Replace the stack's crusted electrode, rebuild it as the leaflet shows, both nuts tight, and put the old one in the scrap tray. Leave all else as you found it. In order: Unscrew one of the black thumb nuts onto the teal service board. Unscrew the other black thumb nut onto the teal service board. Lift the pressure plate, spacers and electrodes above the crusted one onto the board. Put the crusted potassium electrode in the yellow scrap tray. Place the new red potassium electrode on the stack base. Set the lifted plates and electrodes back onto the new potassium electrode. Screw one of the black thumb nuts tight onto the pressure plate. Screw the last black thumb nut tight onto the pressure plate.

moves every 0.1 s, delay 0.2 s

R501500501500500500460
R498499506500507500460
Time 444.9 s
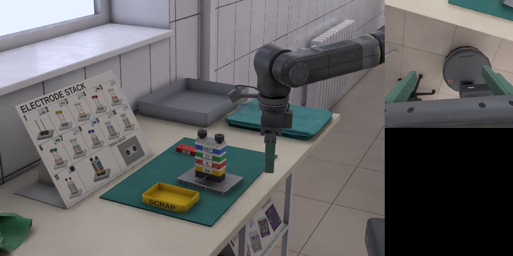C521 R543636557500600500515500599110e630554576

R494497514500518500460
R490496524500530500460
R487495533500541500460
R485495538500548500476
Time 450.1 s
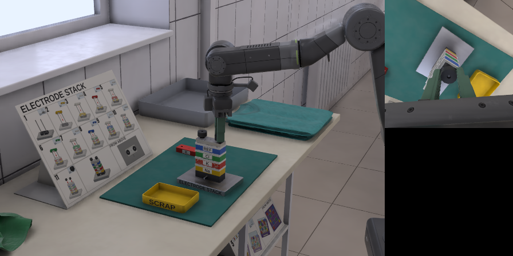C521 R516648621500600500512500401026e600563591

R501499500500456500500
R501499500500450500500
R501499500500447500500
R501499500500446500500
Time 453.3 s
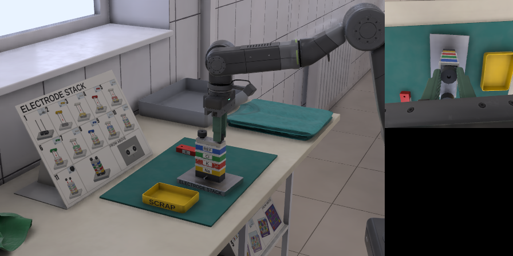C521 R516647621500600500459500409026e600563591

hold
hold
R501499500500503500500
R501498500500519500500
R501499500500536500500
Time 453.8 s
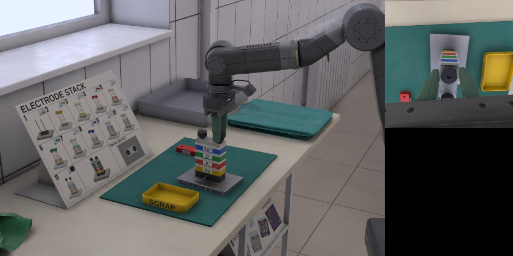C521 R516648621500600500459500409033e600563591

R501499500500547500500
R501499499500553500500
R501499499500555500500
R501500500500555500500
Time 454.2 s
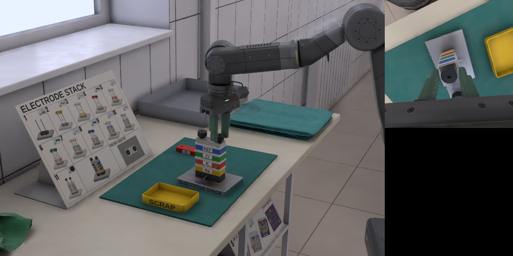C521 R516647621500600500428500430033e600563591

R501500500500555500500
R501499500500556500500
R501499500500556500500
R501499500500555500500
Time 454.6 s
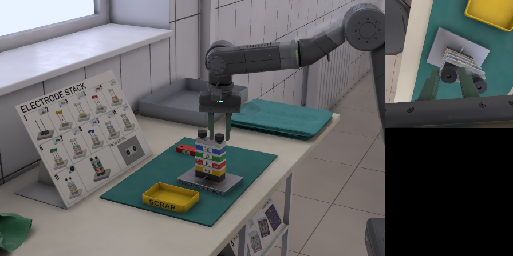C521 R516648621500600500401500517033e600563591

R501499499500555500500
R501499499500555500500
R501499500500555500500
R501500500500555500500
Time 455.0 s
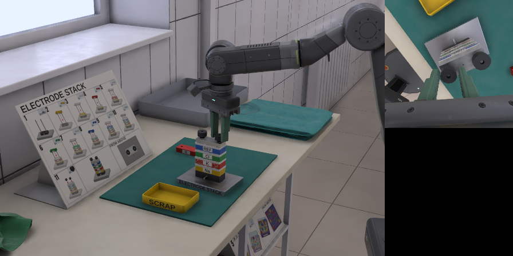C521 R516647621500600500439500579033e600563591

R501500500500555500500
R501499500500556500500
R501499500500556500500
R501499499500555500500
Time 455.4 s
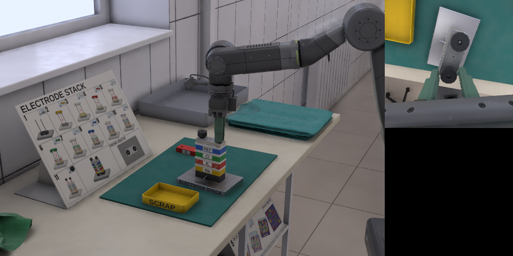C521 R516647621500600500519500598033e600563591

R501499499500555500500
R501499500500555500500
R501500500500555501500
R501500500500555501500
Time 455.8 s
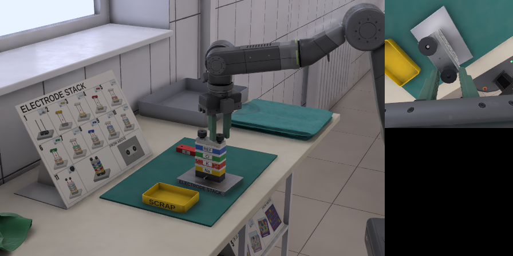C521 R516647621500600500591499541033e600563591

R501499499500555500500
R500499500500556500500
R500499500500556500500
R501499500500554501500
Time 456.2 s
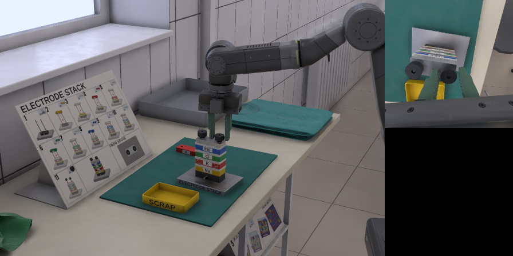C521 R516647621500600500591500459033e600563591

R502500500500550501500
R502499499500543500500
R501499499500526500500
R500499500500509500500
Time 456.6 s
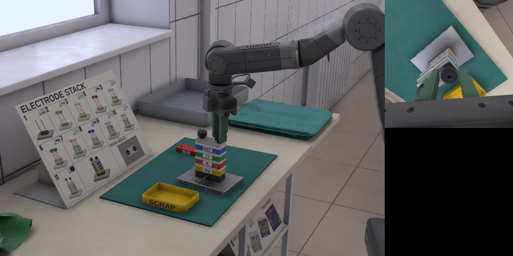C521 R516647621500600500533500405033e600563591

hold
hold
R501500499500500500494
hold
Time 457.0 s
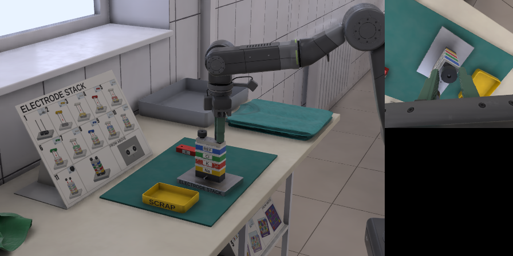C521 R516647621500600500510500400033e600563591

hold
R501499500
R501499500500499500494
hold
hold
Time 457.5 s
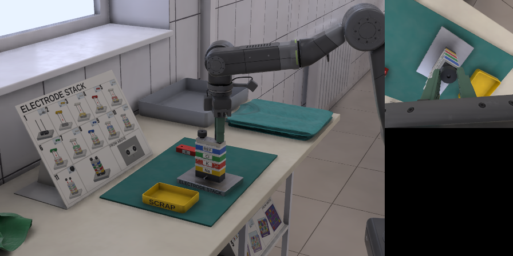C521 R516647621500600500510500400027e600563591

R501499500500495500500
R501499500500487501494
R501499500500474501500
R501499500500461500500
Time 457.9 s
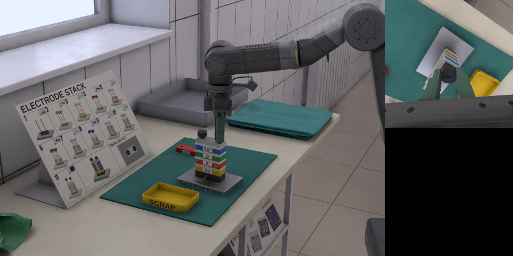C521 R516647621500600500513500401025e600563591

R501499500500453500500
R501499500500448500500
R501499500500446500500
R501499500500446500500
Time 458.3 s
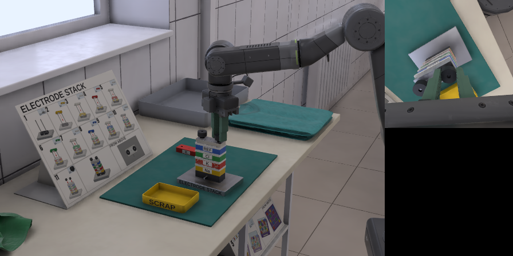C521 R516647621500600500563500422024e600563591

R501499500500446500500
R501499501500446500500
R501499501500445500500
R501499501500445500500
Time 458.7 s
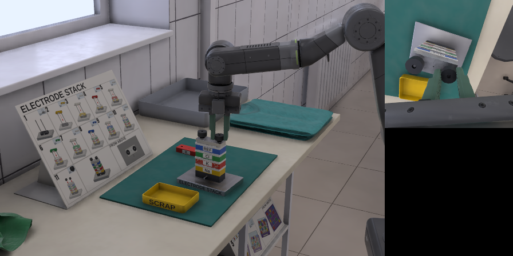C521 R516647621500600500600500493024e600563591

R500499500500446500500
R500499500500446500500
R500499500500446501500
R500499500500446500500
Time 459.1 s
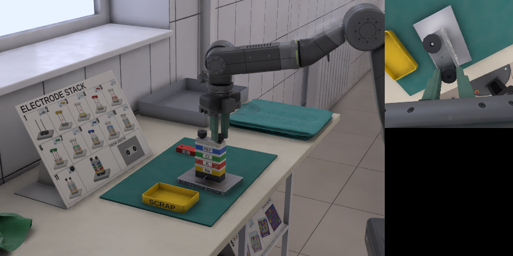C521 R516647621500600500579500562024e600563591

R500499500500445500500
R500499500499445500500
R500499500499446500500
R500499500500446500500
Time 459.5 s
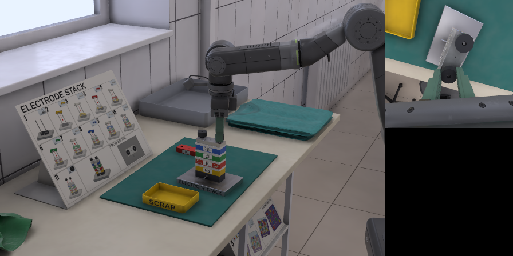C521 R516647621500600500497500600024e600563591

R500499500500446500500
R500499500500446500500
R500499500500445500500
R500499500500445500500
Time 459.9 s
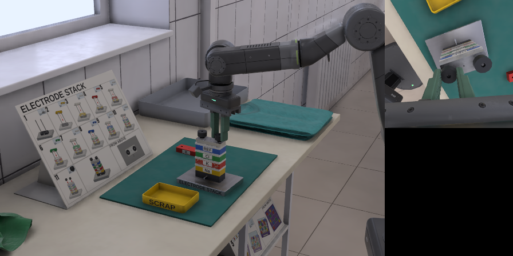C521 R516647621500600500432500573024e600563591

R500499500500446500500
R501499500500446500500
R501499500500446500500
R501499500500446500500
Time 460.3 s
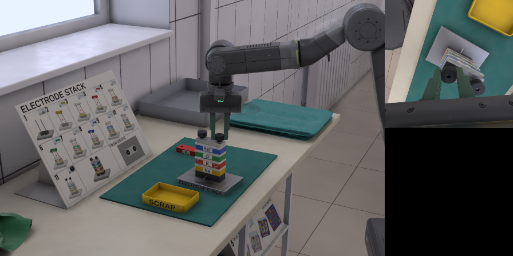C521 R516647621500600500401500488024e600563591

R501499500500450500500
R501499500500458500500
R501499500500475500500
R501499500500491500500
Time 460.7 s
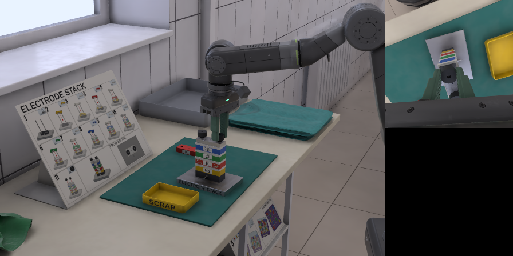C521 R516647621500600500440500420024e600563591

hold
hold
R501499500500500500510
R501499500500500500509
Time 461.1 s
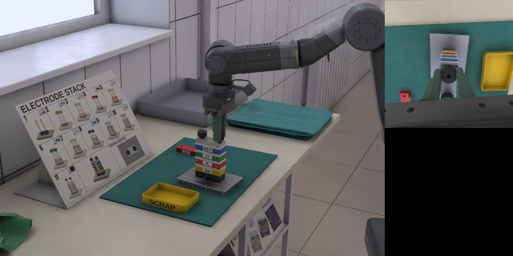C521 R516647621500600500459500409024e600563591

hold
hold
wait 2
R501499499500503500500
R501500499500520500500
